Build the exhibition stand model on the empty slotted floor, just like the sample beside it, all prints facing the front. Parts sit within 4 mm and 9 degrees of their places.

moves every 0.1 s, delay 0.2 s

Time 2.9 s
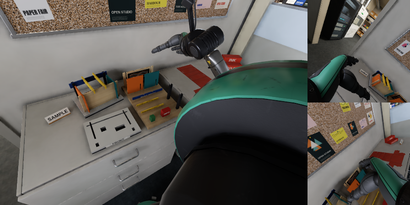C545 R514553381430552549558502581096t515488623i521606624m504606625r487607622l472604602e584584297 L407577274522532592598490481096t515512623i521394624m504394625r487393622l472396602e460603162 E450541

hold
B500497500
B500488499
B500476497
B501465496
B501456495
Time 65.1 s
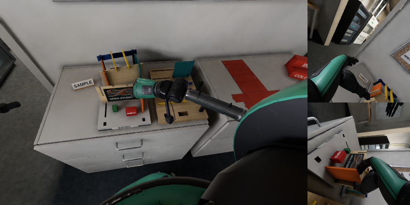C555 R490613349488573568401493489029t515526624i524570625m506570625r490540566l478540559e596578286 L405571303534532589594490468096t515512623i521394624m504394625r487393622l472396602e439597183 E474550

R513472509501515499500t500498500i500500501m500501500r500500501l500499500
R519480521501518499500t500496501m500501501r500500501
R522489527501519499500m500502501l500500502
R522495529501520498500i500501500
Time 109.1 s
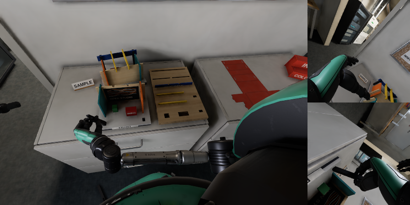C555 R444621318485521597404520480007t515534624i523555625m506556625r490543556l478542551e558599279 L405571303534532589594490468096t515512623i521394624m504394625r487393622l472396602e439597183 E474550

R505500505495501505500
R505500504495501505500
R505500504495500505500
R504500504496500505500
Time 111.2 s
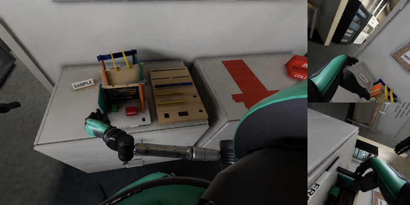C555 R449623322482535592402498481017t515529625i524561625m506561625r490543556l478542551e565598279 L405571303534532589594490468096t515512623i521394624m504394625r487393622l472396602e439597183 E474550

Rr500500504l500499503
Rr500500504l500500503
Rl500500502
Rr500500502
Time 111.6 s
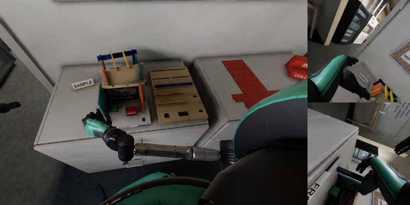C555 R449623322482535592402498481042t515519625i524575625m506576625r490541563l478540557e565598279 L405571303534532589594490468096t515512623i521394624m504394625r487393622l472396602e439597183 E474550

R500499499r500500502
R500497497l501500501
R501494493r500499501
R502491489r500499501
R503484485l500499501
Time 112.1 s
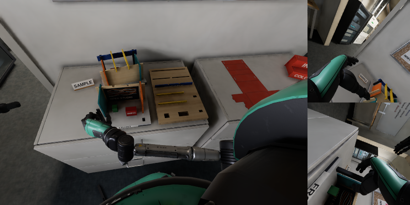C555 R449622321481535592402498481042t515518625i524575625m506576625r490541565l479540559e566598278 L405571303534532589594490468096t515512623i521394624m504394625r487393622l472396602e439597183 E474550

R503472482499500500500
R507460486498500499500e505497507
R512451496497500499500e507493516
R519449509497500499500e512489522
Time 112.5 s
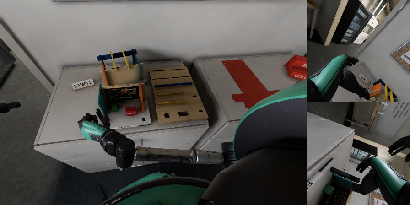C555 R450612315482537591402498481042t515518625i524575625m506576625r490540566l478539560e567597278 L405571303534532589594490468096t515512623i521394624m504394625r487393622l472396602e439597183 E474550

R526452520496500499500e518485525
R533460527496500499500
R538467531496500499500
R542474532496500499500
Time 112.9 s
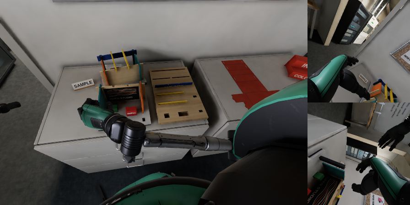C555 R458596320482541589402499480042t515518625i524575625m506576625r490540566l478539560e571594285 L405571303534532589594490468096t515512623i521394624m504394625r487393622l472396602e439597183 E474550

R545480533495500499500
R548485532495500499500
R549489531495500499500
R550492529495500498500
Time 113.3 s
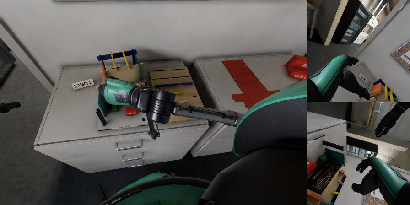C555 R478586335482547586402499480042t515518625i524575625m506576625r490540566l478539560e593575296 L405571303534532589594490468096t515512623i521394624m504394625r487393622l472396602e439597183 E474550

R552495529495501498500
R550497526495501499500
R542499520496500499500e518392502
R537500516496499498500e504403499
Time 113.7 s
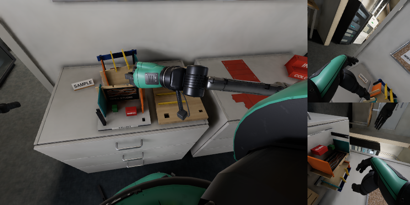C555 R498584346483554583402499480042t515518625i524575625m506576625r490540566l478539560e611543296 L405571303534532589594490468096t515512623i521394624m504394625r487393622l472396602e439597183 E474550

R542501517496500498500e501428486
R551501519495501499500
R558503518495502499500
R560504516495501499500
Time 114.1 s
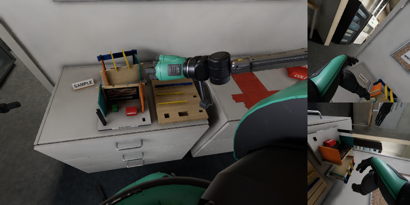C555 R512584352483558580402500479042t515518625i524575625m506576625r490540566l478539560e613516295 L405571303534532589594490468096t515512623i521394624m504394625r487393622l472396602e440597183 E474550

R559506513495501499500
R558507510495501499500
R558508507495501499500
R558509504495500499500
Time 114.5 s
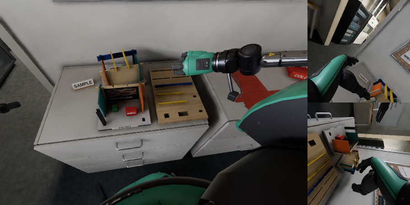C555 R537586359484564575402500480042t515518625i524575625m506576625r490540566l478539560e619512277 L405571303534532588594490468096t515512623i521394624m504394625r487393622l472396602e439597183 E474550

R557510501495500499500
R556512498496500499500
R546514496497500499500
R532516496498500499500
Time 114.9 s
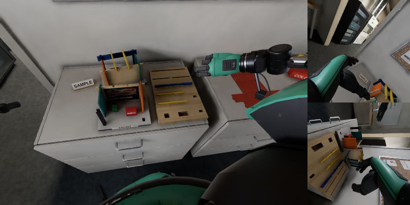C555 R560591359485569571402500479042t515518625i524575625m506576625r490540566l478539560e622513267 L405571303534532588594490468096t515512623i521394624m504394625r487393622l472396602e439597183 E474550

R516513497
R506508499
hold
hold
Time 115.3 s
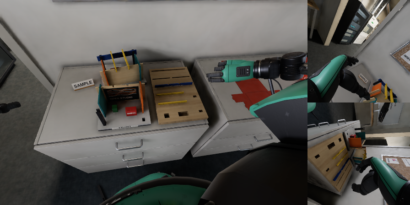C555 R569596358485570570402500479042t515518625i524575625m506576625r490540566l478539560e622515265 L405571303534532589594490468096t515512623i521394624m504394625r487393622l472396602e439597183 E474550

hold
Lt505497501i501496499m500499500
Lt529479502i504484493m500489498r499496499
Lt553446491i509470481m501475493r497484493l495495497
Lt550418470i511465473m501463484r494474487l489491494
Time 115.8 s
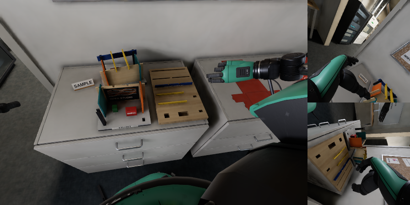C555 R569596358485570570402500479042t515518625i524575625m506576625r490540566l478539560e622515265 L405571303534532589594490468096t524507625i522390623m504391625r487392621l472396602e439597183 E474550

Lt528425464i509476479m502466481r492468478l486485487
Lt503452473m501477482r493475479l487487486
Lt494478487i502495493m501488487r495485485l489492489
Lt493490495m500494493
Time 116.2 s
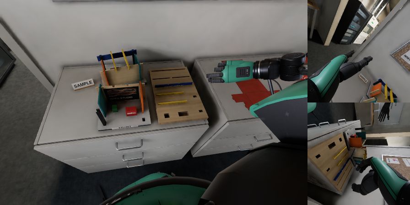C555 R569596358485570570402500479042t515518625i524575625m506576625r490540566l478539560e622515265 L405571303534532589594490468054t575422592i534357597m506348605r479358600l458383591e439597183 E474550

Lt496495497l496497495
B498502496
Ll499496495 B494507486
Ll499496495 B488514471
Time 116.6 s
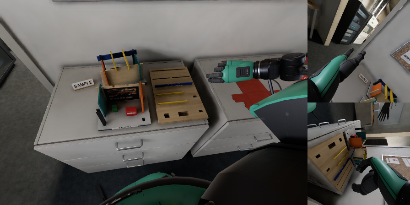C555 R570596358485570570402500480042t515518625i524575625m506576625r490540566l478539560e622515265 L405571303534532588594490468049t568412587i534354593m506343598r477353595l452381588e439597183 E474550

Ll499496495 B482522456
B477529444
B473535434
B471539426
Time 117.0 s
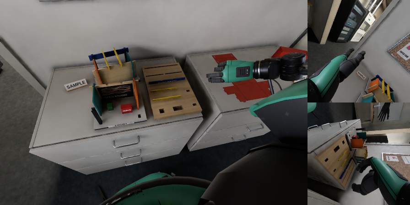C554 R572598344489570570401500484042t515518625i524575625m506576625r490540566l478539560e620516248 L405573297538532587592490463049t568412587i534354593m506343598r477353595l451376582e433598176 E474550

B469541421
B469542419
R499499500 B470541421
B472538426
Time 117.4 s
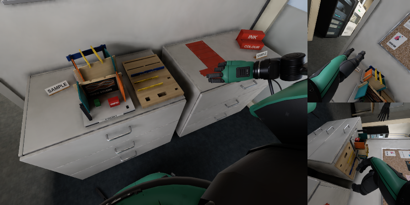C554 R573598345491570571401500487042t515518625i524575625m506576625r490540566l478539560e618517249 L404573304541532585591490460049t568412587i534354593m506343598r477353595l451376582e429599182 E474550

B474534434
B478528445
B483522457
B488514472
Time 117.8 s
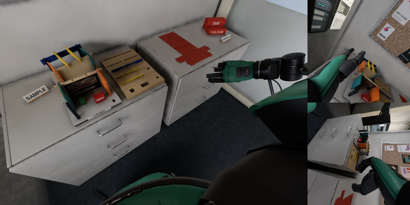C555 R573602350489570571401500484042t515518625i524575625m506576625r490540566l478539560e621521256 L406578303538532587593490463049t568412587i534354593m506343598r477353595l451376582e435603183 E474550

R500502503499500500500 B494507486
hold
R501501502
hold
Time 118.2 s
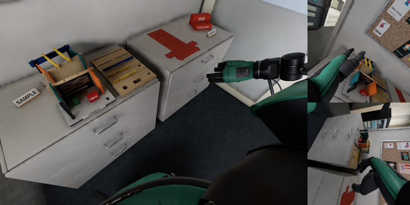C555 R568601353486570570402500481042t515518625i524575625m506576625r490540566l478539560e620520260 L403576301535532588594490466049t568412587i534354593m506343598r477353595l451376582e436602181 E474550

hold
hold
hold
hold
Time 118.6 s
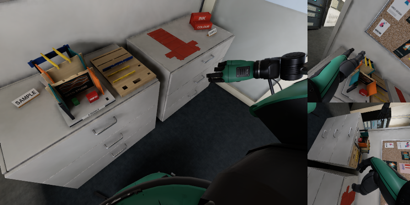C555 R566596353486570570402500480042t515518625i524575625m506576625r490540566l478539560e618515260 L401572300535532588594490467049t568412587i534354593m506343598r477353595l451376582e434597180 E474550

hold
E506502
E526506
E557513
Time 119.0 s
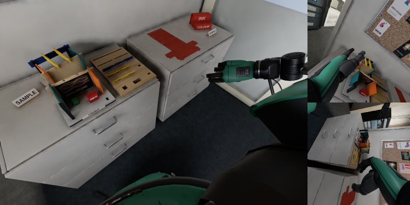C554 R566597354486570570402500480042t515518625i524575625m506576625r490540566l478539560e618515260 L401572301535532588594490467049t568412587i534354593m506343598r477353595l451376582e434597181 E474550

E592520
E622527
E642531
E649532
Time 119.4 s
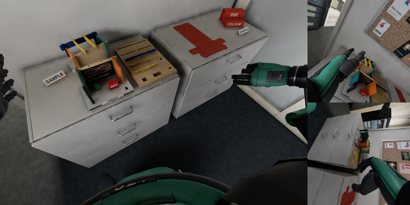C557 R595599342498570571400500497042t515518625i524575625m506576625r490540566l478539560e630517242 L423574318549532581587490451049t568412587i534354593m506343598r477353595l451376582e436600194 E491553

E642531
E621526
E588519
hold
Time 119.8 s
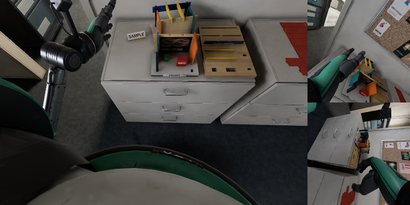C565 R636595273537570561415500552042t515518625i524575625m506576625r490540566l478539560e611514169 L479571346585532541546490412049t568412587i534354593m506343598r477353595l451376582e422596235 E524561

hold
hold
hold
hold
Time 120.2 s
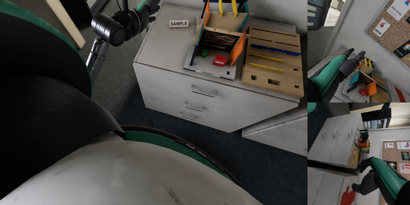C567 R645597233553570547434500575042t515518625i524575625m506576625r490540566l478539560e590515141 L516572349594532514519490402049t568412587i534354593m506343598r477353595l451376582e429598260 E534563

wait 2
Li491507509m498510511l512506509
Li490505507m498510512
Li491506507m499510510l512504507
Li496513512m500506505l503506506
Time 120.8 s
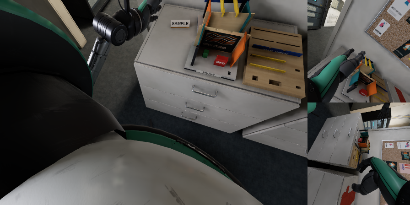C567 R645597232554570547434500575042t515518625i524575625m506576625r490540566l478539560e589515141 L517572349594532514518490402043t568412587i527359599m504350606r477353595l460380589e429598260 E534563

Li500514512m500502501l496513510
Li504515511m500504503l493514510
Li505516509m500505503l494515508
Li504516508l495516507
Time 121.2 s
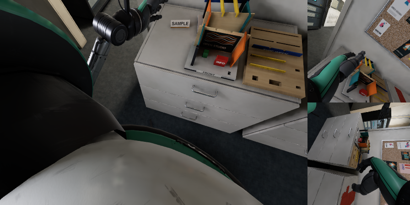C567 R645597232554570547434500575042t515518625i524575625m506576625r490540566l478539560e589515141 L517572349594532514518490402033t568412587i525373612m504356611r477353595l459392599e429598260 E534563

Li501517507l497516506
Li499517506l500515505
Li498517504l503515504
Li498517503l504514503
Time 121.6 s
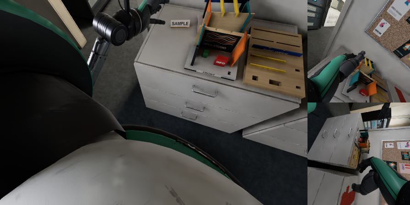C567 R645597232554570547434500575042t515518625i524575625m506576625r490540566l478539560e589515141 L517572349594532514518490402020t568412587i528394622m504361614r477353595l455412607e429598260 E534563

Li498517502l505514501
L498505499499500501500i498517500l505514500
L494515498496500503500i498517499l505514499
L488528496493500506500i498517498l505514498
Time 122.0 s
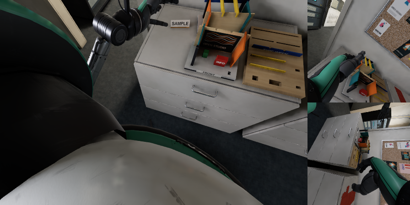C567 R645597232554570547434500575042t515518625i524575625m506576625r490540566l478539560e589515141 L516573349594533514518490402009t568412587i525416625m504361614r477353595l461430610e429598260 E534563

L483539493490500509500i498516497l505513497
L479547490488500511500i498516496l505513496
L477550489487500512500i498515494l505512495
L476551488486501512500i498515493l505512494
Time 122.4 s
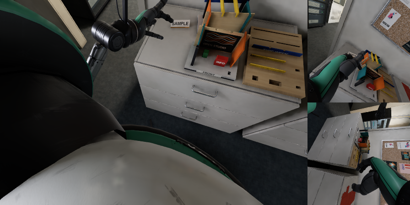C567 R645597232554570547434500575042t515518625i524575625m506576625r490540566l478539560e589515141 L511585346590542510519481404000t568412587i523435622m504361614r477353595l467445607e425596257 E534563

L476550487486501512500i498514492l505511493e482488491
L475549486487500512500i499513491l504511492e483488492
L475548485487500511500i499513491l503509493
L474549484487500511500i499512490l501506494
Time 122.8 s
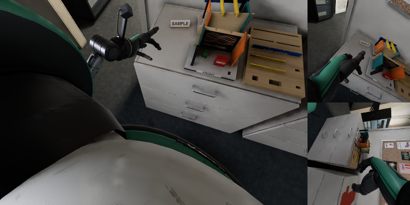C567 R645597232554570547434500575042t515518625i524575625m506576625r490540566l478539560e589515141 L502606341582557500523467408000t568412587i520454613m504361614r477353595l474460599e419592251 E534563

L475548483487501511500i499509490l502503495
L474548483488500512500l501502496
L474548482488500512500i500502494l501501496
L475548482488500511500i500501495l501501496
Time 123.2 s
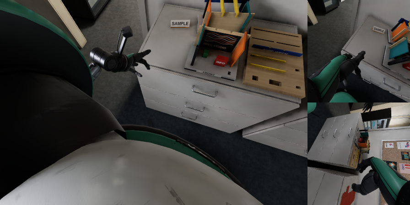C567 R645597232554570547434500575042t515518625i524575625m506576625r490540566l478539560e589515141 L490628333572569487529454416000t568412587i519468600m504361614r477353595l476468591e413587248 E534563

L476549481487501511500i500501495l501501496
L476549481488500510500i500501495l501501496e496498504
L477549481488500510500i500500495l500501496
L479551481489500510500i500500495l500500496
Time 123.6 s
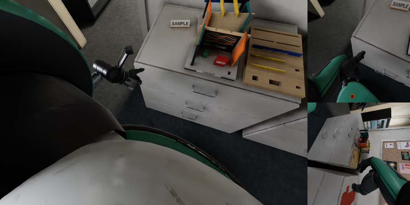C567 R645597232554570547434500575042t515518625i524575625m506576625r490540566l478539560e589515141 L479648325561575475536445425000t568412587i519469593m504361614r477353595l477469586e411586248 E534563

L483551482489501510500i500500495l500500496
L486553483490500510500i500500495l500500496
L490555485491500509500i500499495l500500496
L495557486492500508500l500500496
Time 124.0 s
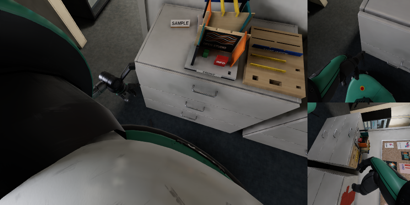C567 R645597232554570547434500575042t515518625i524575625m506576625r490540566l478539560e589515141 L471668317551578463544439433000t568412587i519469587m504361614r477353595l477470580e413588250 E534563

L501557488493500506500l500500496
L508556491495500505500l500499496
L514556494496500504500l500499496
L520555496497500503500
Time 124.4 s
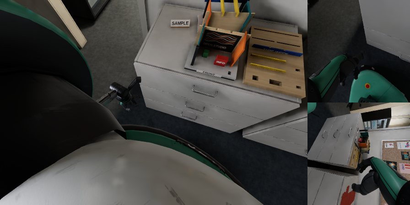C567 R645597232554570547434500575042t515518625i524575625m506576625r490540566l478539560e589515141 L470689312545577455548437439000t568412587i519469583m504361614r477353595l477470576e420593254 E534563

L524553498
L524546499500500502500
L521535500e535506525
L513522500e521502520
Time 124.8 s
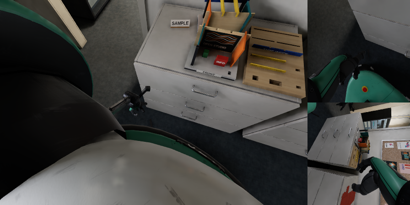C567 R645597232554570547434500575042t515518625i524575625m506576625r490540566l478539560e589515141 L479710311542577452550436442000t568412587i519469583m504361614r477353595l477469573e435600263 E534563

hold
hold
hold
L500500500
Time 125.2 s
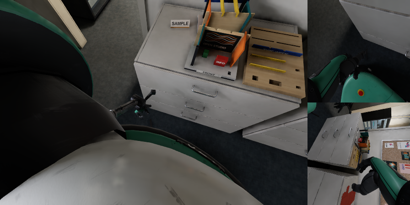C567 R645597232554570547434500575042t515518625i524575625m506576625r490540566l478539560e589515141 L483718311541578452551437441000t568412587i519469583m504361614r477353595l477469573e445602270 E534563

hold
hold
hold
R500502500 L499502499
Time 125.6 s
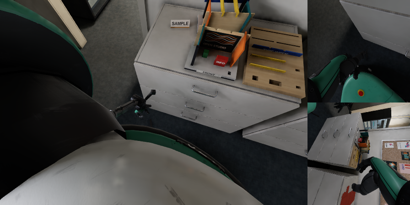C567 R645597232554570547434500575042t515518625i524575625m506576625r490540566l478539560e589515141 L483718311541578453551437441000t568412587i519469583m504361614r477353595l477469573e445602270 E534563

R500507500e502502503 L499507499e502507498
R500512500e502505505 L499512499e502514497
R500518501e502510506 L499517499e501520495
R500520501e501513506 L499520499e501522497
R500525500e503516507 L500525499499500500500e504524500
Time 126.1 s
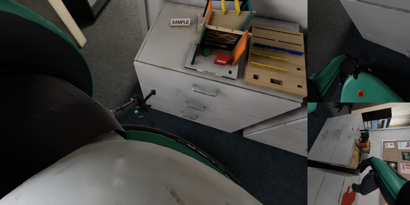C567 R645599231553570547434500575042t515518625i524575625m506576625r490540566l478539560e590516142 L483721310541578453551437442000t568412587i519469583m504361614r477353595l477469573e446605269 E534563

R500527500499500500500e503519507 L500528499e506525502
R500525500e501519506 L500525500e503525500
R500523501e500519506 L499524500500500501500e501524498
R500522500e500518506 L499522500e499525497
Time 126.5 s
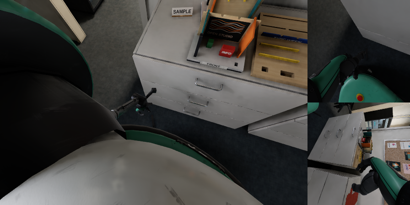C568 R640597232553571546434501575042t515518625i524575625m506576625r490540566l478539560e587511145 L478718310541577452551436442000t568412587i519469583m504361614r477353595l477469573e443602270 E534563

R500523500e500519506 L500523499e500525497
R500522500e499518506 L500521499e498524496
R500522500e499518506 L500522500e499524497
R500521500e499518506 L499522500e499525497
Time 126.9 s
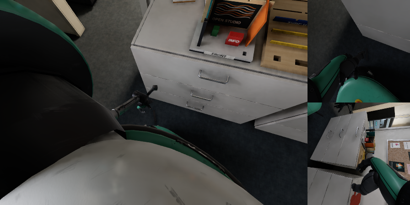C571 R639598230553571546434501575042t515518625i524575625m506576625r490540566l478539560e586509145 L476719307541578452552437442000t568412587i519469583m504361614r477353595l477469573e442603266 E534563

R500522500e499519507 L500523500e500525497
R500522500e499519507 L500522499e499525496
R500524500e499519507 L500523499e500525497
R500522500500500501500e499519507 L499522500e500525497
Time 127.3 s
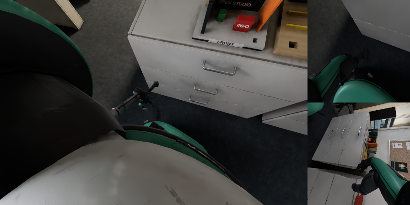C574 R636596225553571546433501575042t515518625i524575625m506576625r490540566l478539560e583506142 L473717301541577452552437443000t568412587i519469583m504361614r477353595l477469573e439602258 E534563

R500521500e498518507 L500521500e499525497
R500521501e498519508 L500522500e499525497
R500523500e498519508 L500523500e500526498
R500522500e497519509 L500522500e500525497
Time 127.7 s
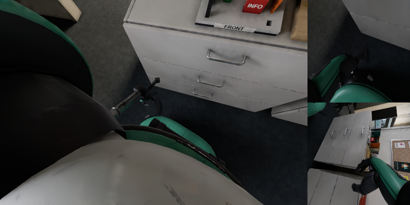C574 R630591221552572546433500574042t515518625i524575625m506576625r490540566l478539560e577499142 L466712297541577452552437443000t568412587i519469583m504361614r477353595l477469573e432597253 E534563

R500521500e496518509 L500521500e500525496
R499522500e496519509 L500522500e501525497
R500522500e496519509 L500522500e501525497
R500521500e496519510 L500521500e501525497
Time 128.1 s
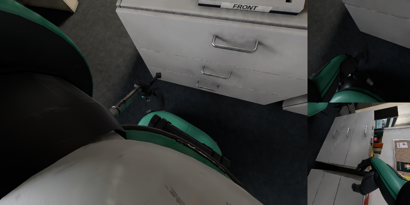C575 R630587218552572547433500574042t515518625i524575625m506576625r490540566l478539560e576494142 L466708293542578452553437443000t568412587i519469583m504361614r477353595l477469573e432595248 E534563

R500520500e495518511 L500520500e500525496
R500521500e495519512 L500521501e501525497
R500521500501500499500e495519512 L501521502e502525497
R500519500e494518512 L501520502e502524496
